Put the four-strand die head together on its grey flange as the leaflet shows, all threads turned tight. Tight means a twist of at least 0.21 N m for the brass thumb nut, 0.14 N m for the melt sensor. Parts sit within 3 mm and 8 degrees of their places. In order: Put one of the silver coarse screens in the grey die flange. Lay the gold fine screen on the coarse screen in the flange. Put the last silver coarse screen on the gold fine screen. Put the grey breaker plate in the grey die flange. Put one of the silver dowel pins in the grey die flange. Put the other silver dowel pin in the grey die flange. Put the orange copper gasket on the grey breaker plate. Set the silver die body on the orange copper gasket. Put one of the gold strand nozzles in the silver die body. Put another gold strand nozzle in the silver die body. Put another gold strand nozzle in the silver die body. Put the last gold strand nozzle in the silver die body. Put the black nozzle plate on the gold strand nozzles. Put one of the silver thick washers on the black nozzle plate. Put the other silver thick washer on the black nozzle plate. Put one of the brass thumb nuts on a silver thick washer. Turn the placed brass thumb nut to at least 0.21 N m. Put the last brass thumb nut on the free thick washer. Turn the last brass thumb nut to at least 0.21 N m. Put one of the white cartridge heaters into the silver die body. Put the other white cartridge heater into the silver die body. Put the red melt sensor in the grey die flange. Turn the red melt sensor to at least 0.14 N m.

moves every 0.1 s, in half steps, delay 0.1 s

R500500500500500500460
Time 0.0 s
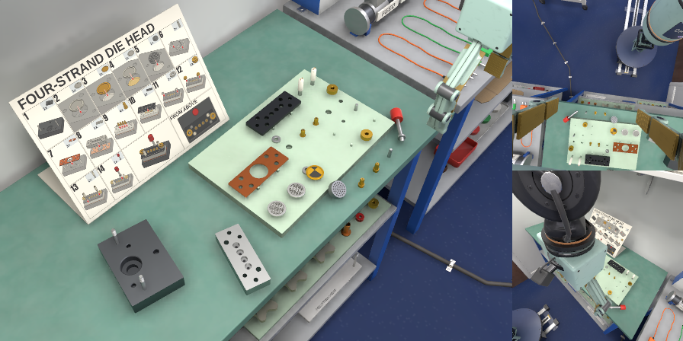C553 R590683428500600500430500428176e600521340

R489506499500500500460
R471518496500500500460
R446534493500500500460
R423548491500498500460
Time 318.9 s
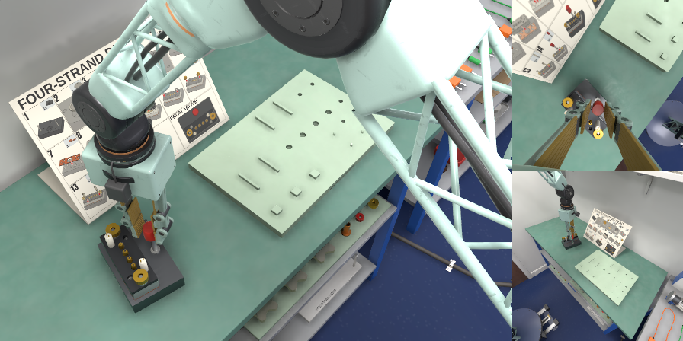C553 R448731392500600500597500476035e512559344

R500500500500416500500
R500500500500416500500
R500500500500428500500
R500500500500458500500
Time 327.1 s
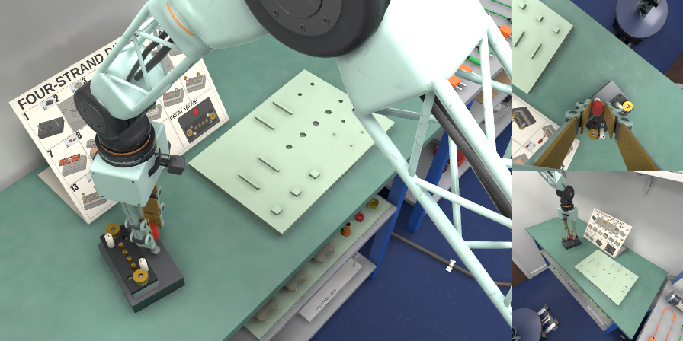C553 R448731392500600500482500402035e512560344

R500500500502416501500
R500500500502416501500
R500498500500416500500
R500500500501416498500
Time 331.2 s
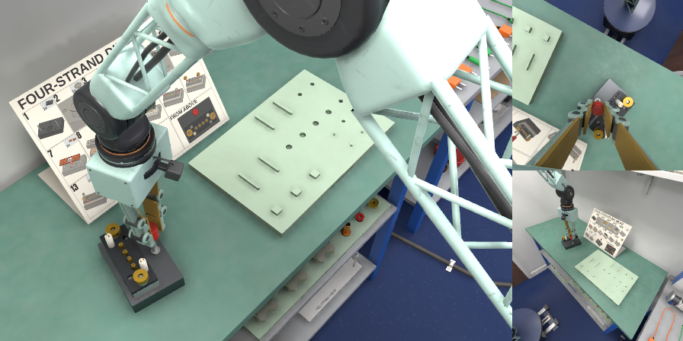C553 R448731392500600500453500412027e512560344

R498500499500586500500
R498500499500584500500
R498500499500584500500
R500500500500584500500
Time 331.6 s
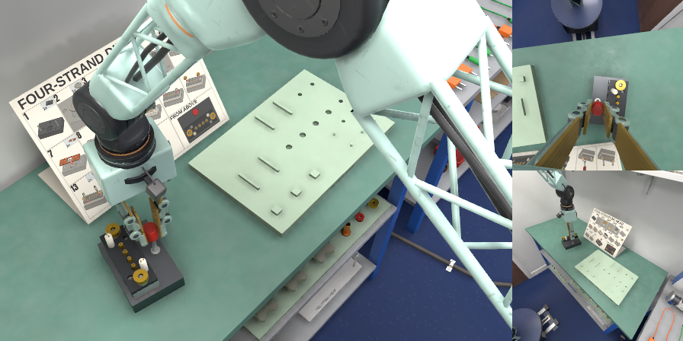C553 R448731392500600500411500455027e511560344

R500500500500586500500
R498500499500586500500
R498500499500586500500
R498500499500584500500
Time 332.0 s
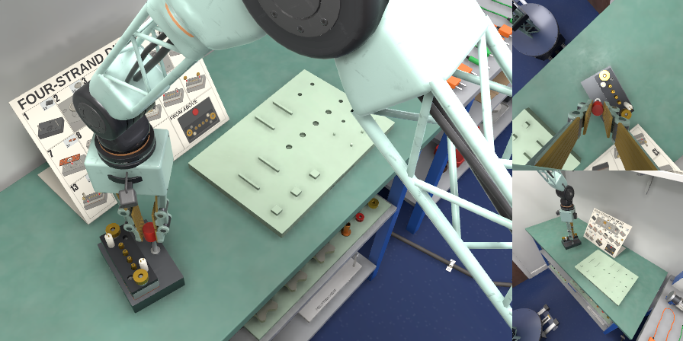C553 R448731392500600500401500515027e511560344

R500500500500584500500
R500500500500584500500
R500500500500586500500
R500500500500586500500
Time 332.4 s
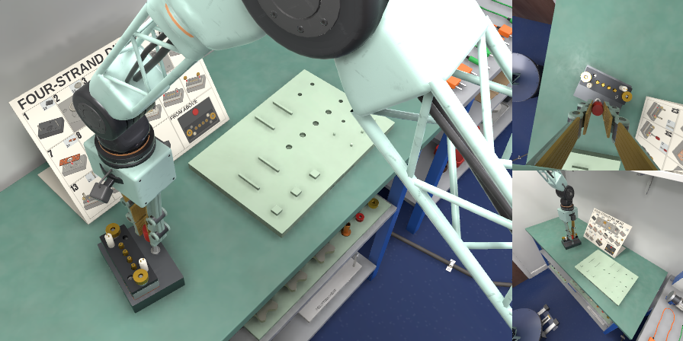C553 R448731392500600500428500569027e511560344

R500500500500586500500
R500500500500584500500
R500500500500584500500
R500500500500584500500
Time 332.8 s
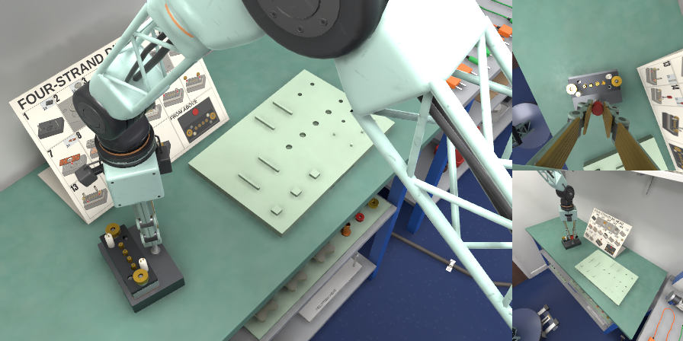C553 R448731392500600500481500598027e511560344

R500500500500584500500
R500500500502564501500
R500500500500532500500
hold
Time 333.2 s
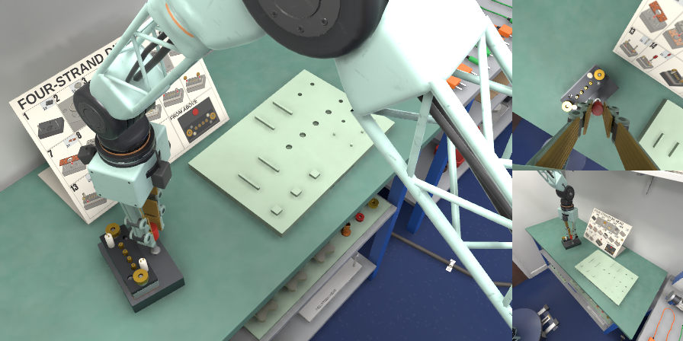C553 R448731392500600500536500593027e512560344

hold
R498500499500498500510
R500500500500498500508
hold
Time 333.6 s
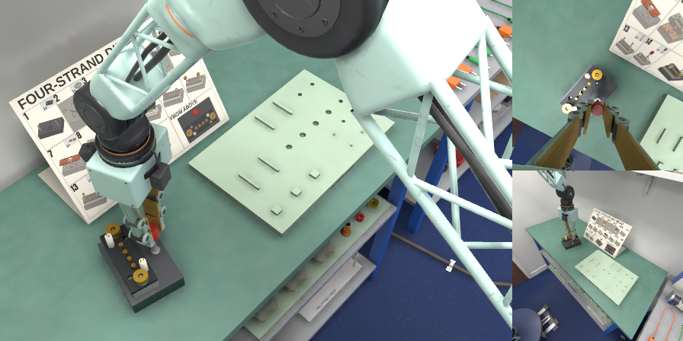C553 R448731392500600500539500592027e511560344

hold
R500500500500492500500
R500500500500464500500
R500498500500434500500
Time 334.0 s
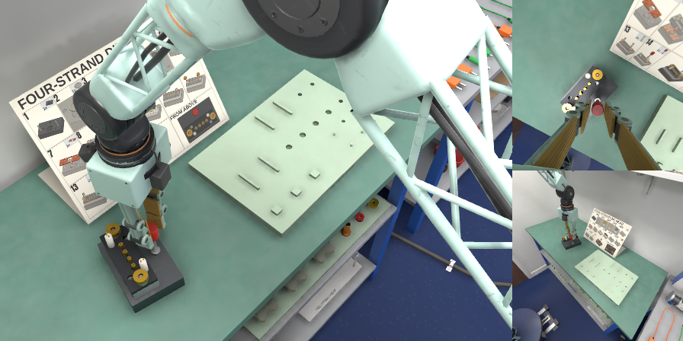C553 R448731392500600500537500593035e511560344

R500500500500418500500
R500500500500414500500
R500500500500414500500
R500500500500414500500
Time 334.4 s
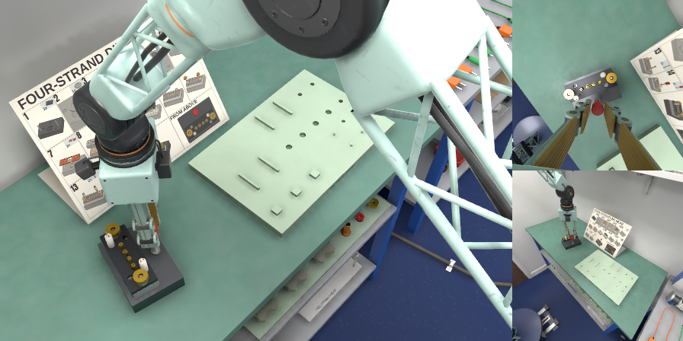C553 R448731392500600500485500599035e511560344

R500500500500416500500
R500500500500416500500
R500500500500416500500
R500500500500416500500
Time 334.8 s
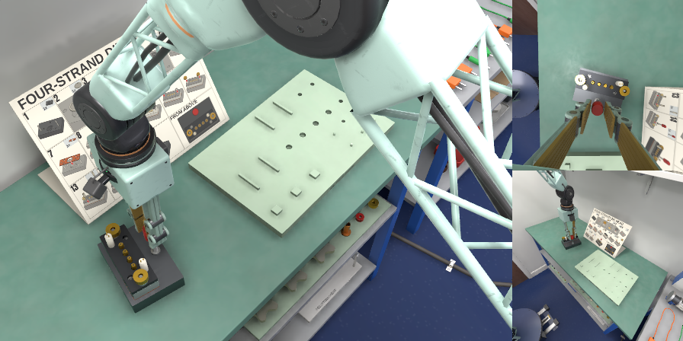C553 R448731392500600500431500572035e511560344

R500500500500416500500
R500500500500416500500
R500500500500416500500
R500500500500416500500
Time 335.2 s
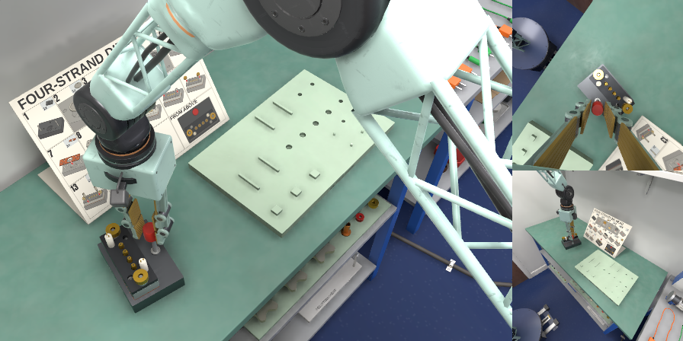C553 R448731392500600500402500519035e512560344

R500500500500414500500
R500500500500416500500
R500500500500416500500
R500500500500416500500
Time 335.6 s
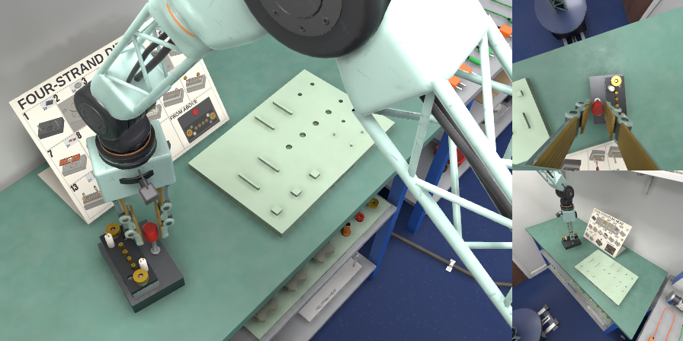C553 R448731392500600500409500459035e512560344

R500500500500414500500
R498502499500416500500
R500500500500416500500
R500498500500416500500
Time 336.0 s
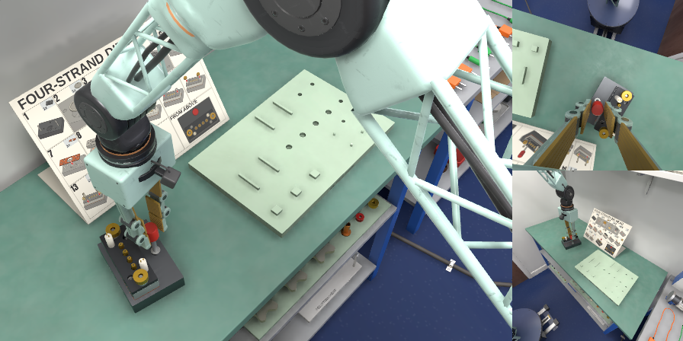C553 R448731392500600500449500414035e512560344

R500500500500414500500
R500500500500416500500
R500500500500416500500
R500500500500416500500
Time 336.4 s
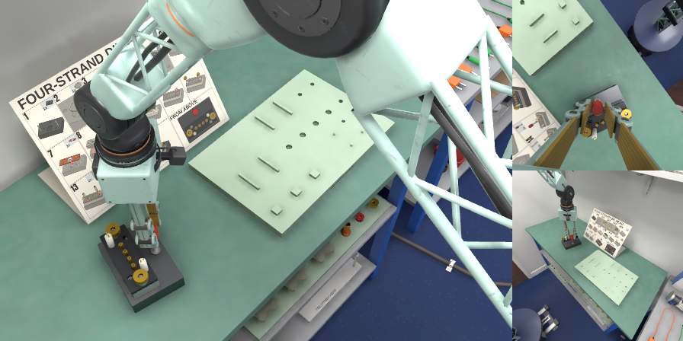C553 R448731392500600500508500400035e512560344

R500500500502416501500
R500500500502416501500
R500498500500416500500
R500500500500416500500
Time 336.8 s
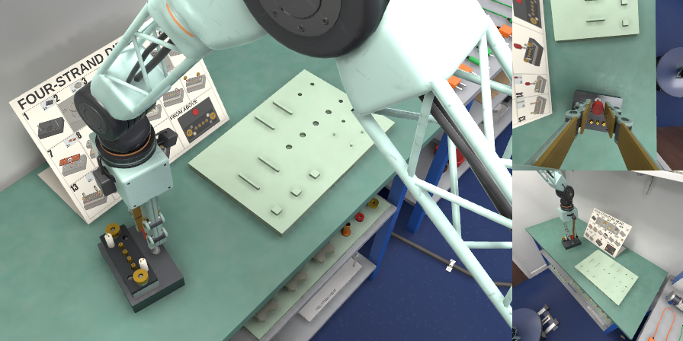C553 R448731392500600500564500423035e512560344

R500502500500414500500
R500500500500414500500
R500500500500416500500
R500500500500416500500
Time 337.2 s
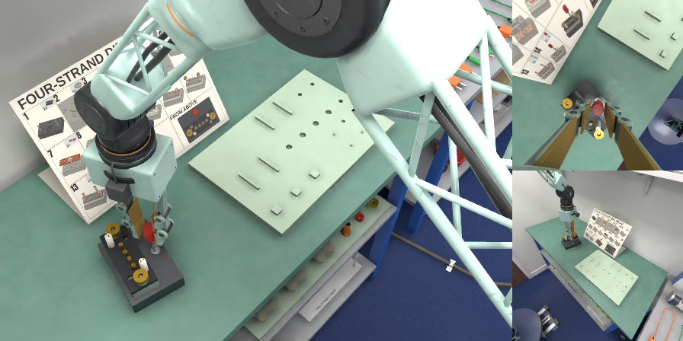C553 R448731392500600500597500474035e512560344

R500500500500416500500
R500500500500416500500
R500500500500416500500
R500500500500428500500
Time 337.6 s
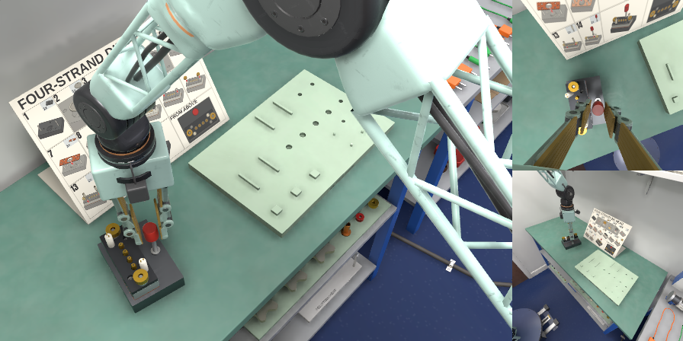C553 R448731392500600500594500534035e512560344

R500500500500460500500
hold
R500500500500500500500
R500500500500500500465
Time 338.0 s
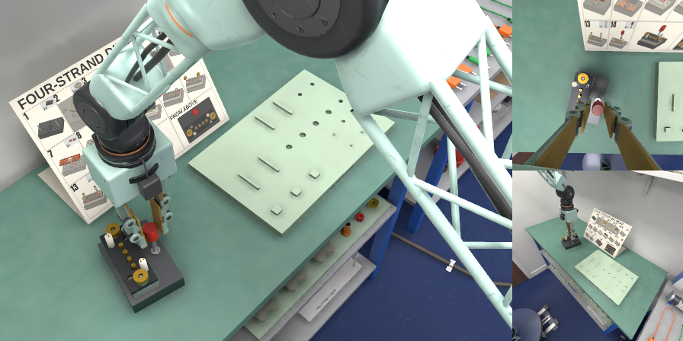C553 R448731392500600500578500563035e511560344

hold
hold
hold
hold
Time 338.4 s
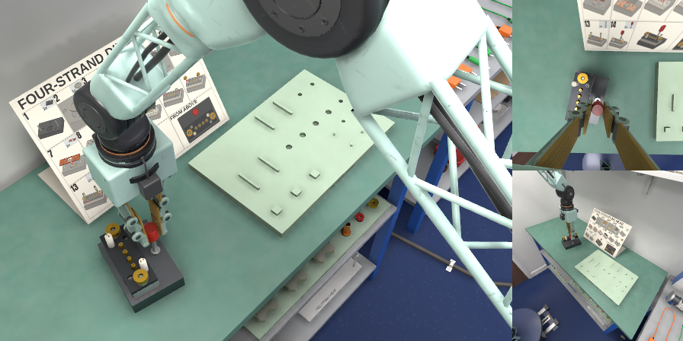C553 R448731392500600500578500563027e512560344

hold
R498500499500514500500
R498500499500546500500
R500500500500572500500
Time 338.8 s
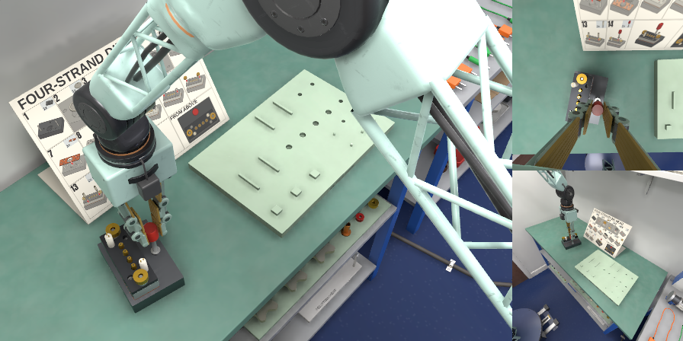C553 R448731392500600500582500557027e511560344

R500500500500584500500
R498500499500586500500
R498500499500588500500
R498500499500586500500
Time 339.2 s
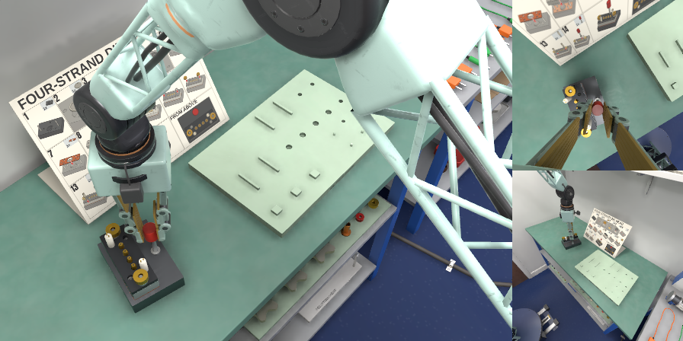C553 R448731392500600500600500501027e511560344

R500500500500584500500
R500500500500586500500
R498500499500586500500
R498500499500586500500
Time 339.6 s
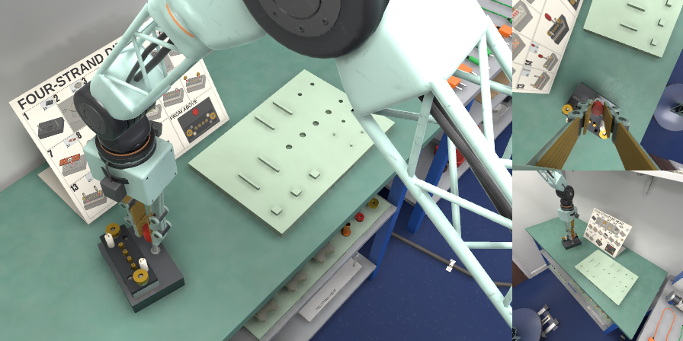C553 R448731392500600500582500443027e512560344

R498500499500584500500
R500500500500586500500
R500500500500586500500
R500500500500586500500
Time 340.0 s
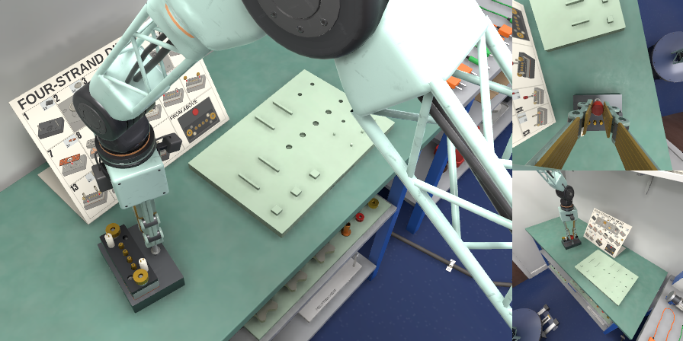C553 R448731392500600500533500406027e511560344

R498500499500586500500
R498500499500586500500
R498500499500584500500
R500500500500584500500
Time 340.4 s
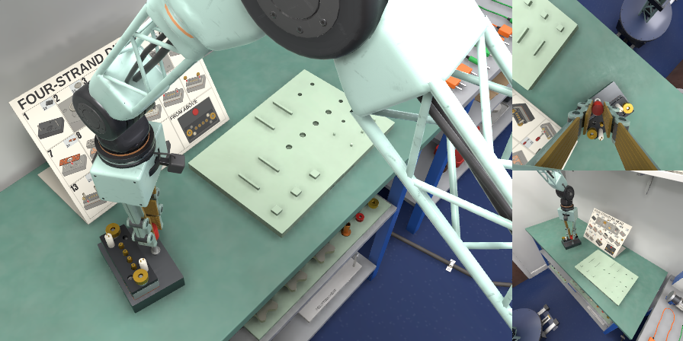C553 R448732392500600500473500404027e511560344

R500500500500586500500
R500500500502586501500
R498500499502586501500
R498500499500586500500
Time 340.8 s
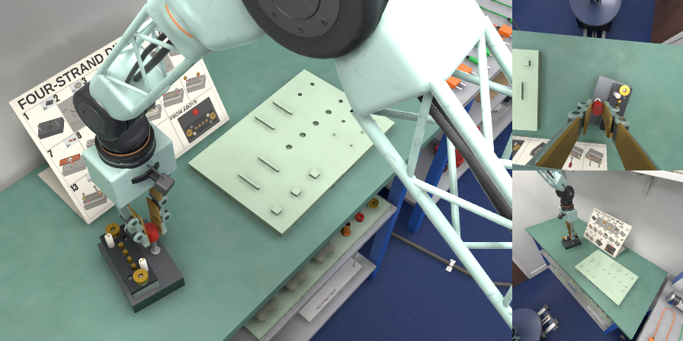C553 R448732392500600500422500437027e511560344

R498500499500586500500
R500500500500586500500
R500500500500586500500
R500500500499586502500
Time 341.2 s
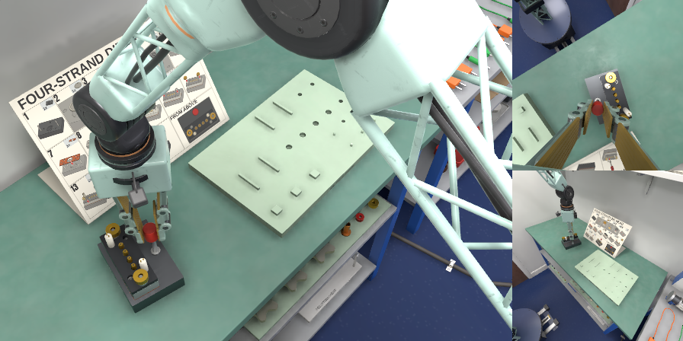C553 R448732392500600500400500495027e511560344

R498500499499586502500
R498500499500586500500
R498500499500586500500
R500500500500586500500
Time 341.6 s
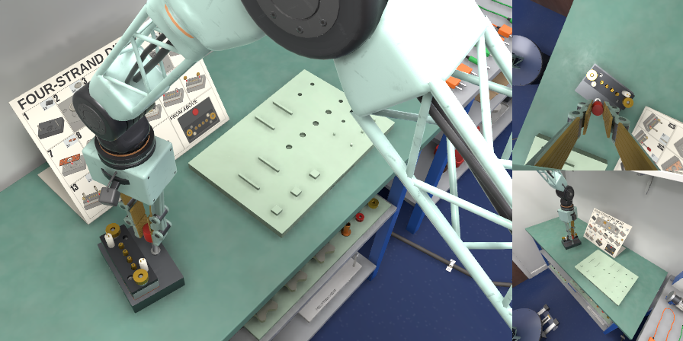C553 R448732392501600500415500553027e511560344

R500500500499586502500
R500500500499586502500
R500500500500568500500
R500500500500542500500
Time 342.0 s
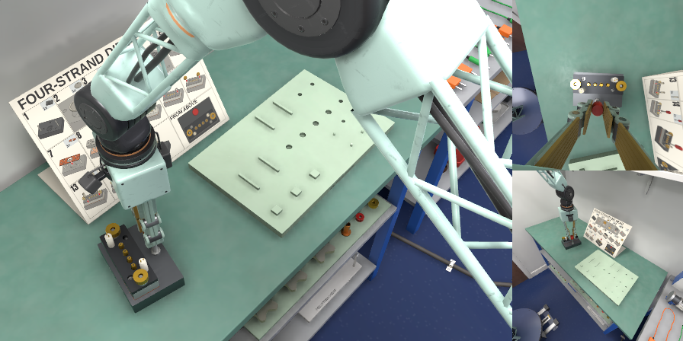C553 R448732392500600500460500592027e512560344

R500500500502528501500
R500500500502524501500
R500500500500524500500
R500500500498524499500
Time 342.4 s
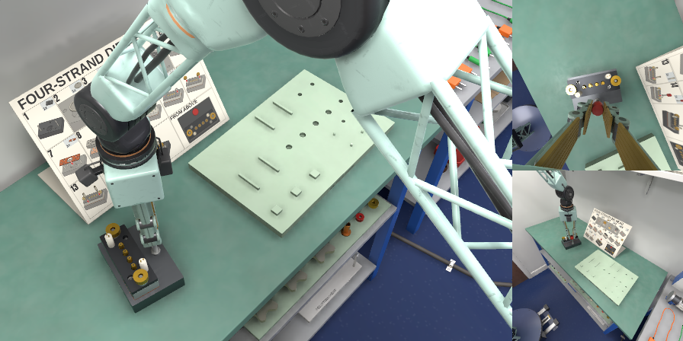C553 R448732392500600500479500598027e512560344

R500500500500524500500
R500500500500524500500
R500500500500524500500
R500500500500524500500
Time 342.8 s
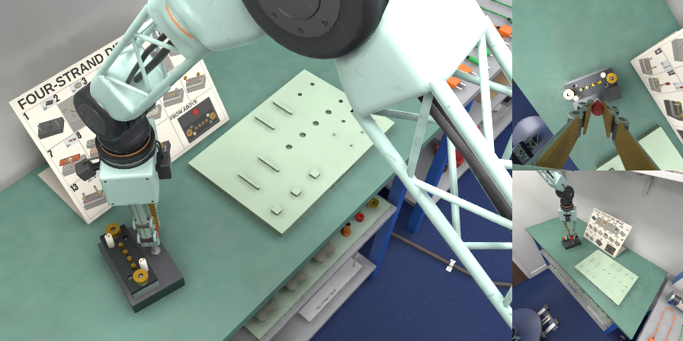C553 R448732392500600500495500600027e511560344

R500500500500524500500
R500500500500524500500
R500500500500524500500
R500500500500524500500
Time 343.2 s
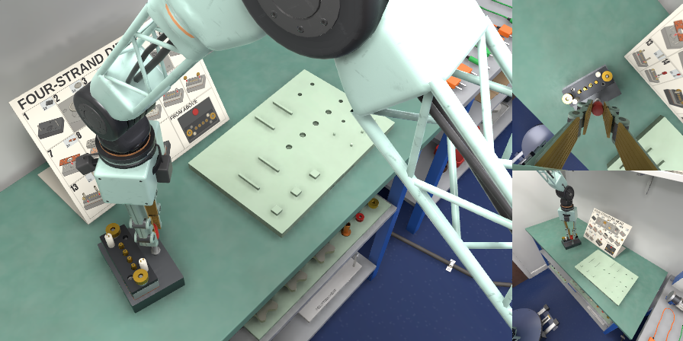C553 R448732392500600500510500599027e511560344

R500500500500518500500
hold
hold
R500500500500500500510
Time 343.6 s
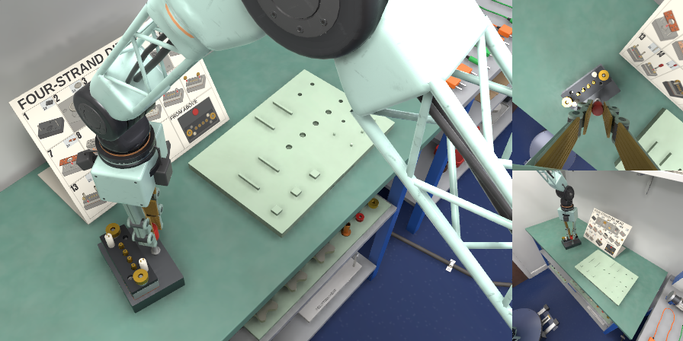C553 R448732392500600500519500598027e511560344

R500500500500500500509
hold
hold
hold
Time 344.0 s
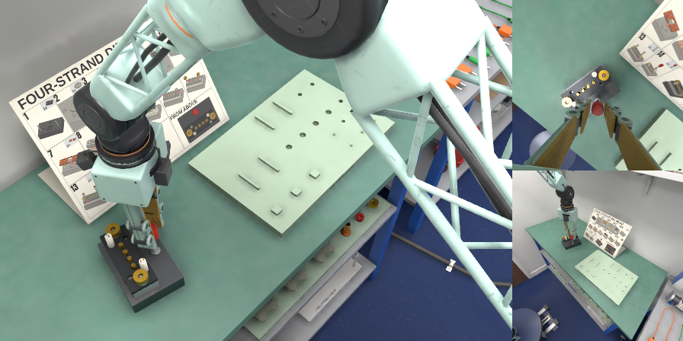C553 R448732392500600500519500598036e511560344

hold
R500482500
R500464500
R501438498
R502426496
R513416486
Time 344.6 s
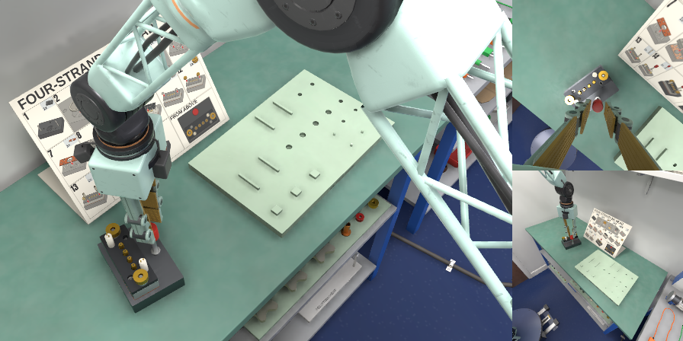C553 R448725392500600500519500598036e514556342

R524420476
R536436464
R540452461
R536468466
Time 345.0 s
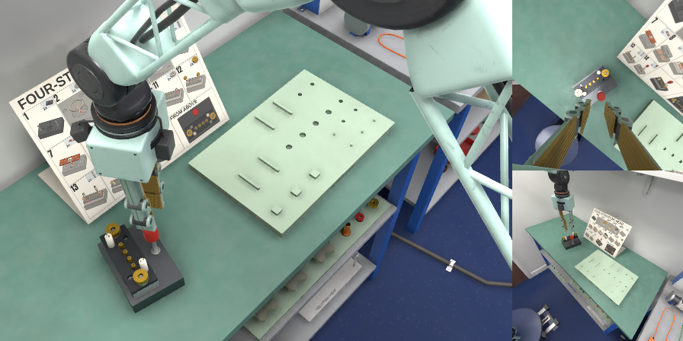C553 R452709388499600501519499598036e523545335

R526478477
R515492487
hold
hold
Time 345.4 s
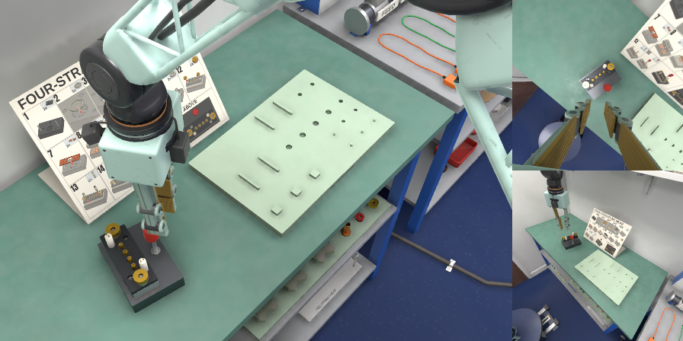C553 R458704383499600501519499598036e528539330

R499500502
hold
hold
hold
